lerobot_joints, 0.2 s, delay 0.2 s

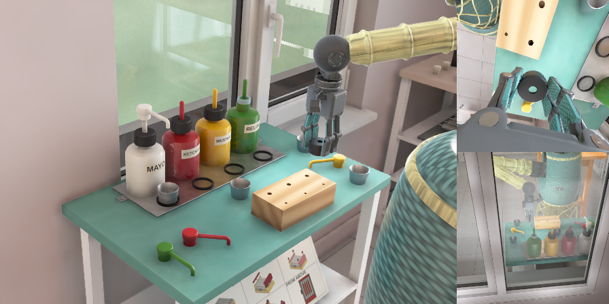R joints 125 52 59 119 -72 -79 -40, 634 -218 114, 0 0 -100, 98 17 1, 48. Torso joints 453. Camera -298 719 751, 72 -51 -46, -56 -83 5
{"j1.pos": 125.5, "j2.pos": 51.6, "j3.pos": 59.5, "j4.pos": 118.9, "j5.pos": -72.0, "j6.pos": -78.5, "j7.pos": -40.2, "grip.pos": 43, "t1.pos": 452.6}

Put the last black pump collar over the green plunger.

{"j1.pos": 125.9, "j2.pos": 44.9, "j3.pos": 63.2, "j4.pos": 106.5, "j5.pos": -66.6, "j6.pos": -83.3, "j7.pos": -57.5, "grip.pos": 38, "t1.pos": 451.9}
